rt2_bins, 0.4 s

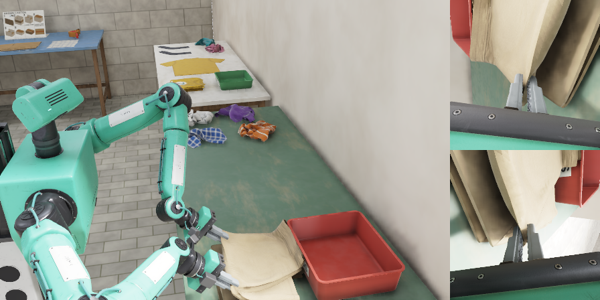R 551 -293 84, 76 2 -64, 64 2 76, 8. L 553 -84 87, 77 3 -64, -64 -1 -77, 8. Base. Camera 429 -1205 968, 11 89 -45, 99 -14 -3

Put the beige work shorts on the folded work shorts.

0 120 128 110 128 128 128 237 119 128 111 128 127 128 237 128 128 128
